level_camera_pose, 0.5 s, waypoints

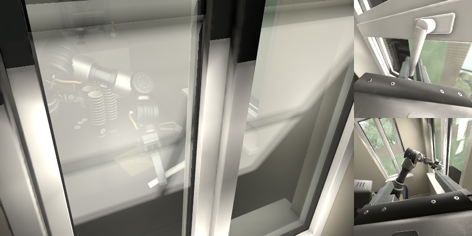R -642 316 696, 91 10 41, 41 2 -91, 110. L -27 591 646, 30 57 -77, -6 -79 -61, 17. Camera 1950, 1 52 85, 100 -2 0
R340579424591510541541502409110 L493648411530557423494421439017

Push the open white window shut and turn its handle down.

R339579424591510541541503409110 L502659414563550441456460419000
